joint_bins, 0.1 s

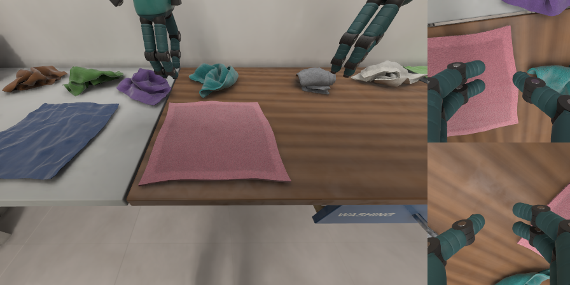R joints 85 66 -76 90 99 -81 -87, 502 -262 937, -3 9 -100, -61 79 9, 30, tips 0 -24 146, 12 23 146, -12 23 147. L joints 116 38 -119 82 117 -51 -136, 543 92 920, 11 -4 -99, 98 -16 12, 29, tips 0 24 146, 12 -22 146, -12 -22 146. Torso joints 480. Base. Head 0 45. Camera 189 0 1036, 71 0 -71, 0 -100 0

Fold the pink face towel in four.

129 121 128 124 125 127 120 60 128 128 128 128 128 128 128 128 128 126 127 129 125 129 127 127 59 128 128 128 128 128 128 128 128 128 128 128 128 128 128 128
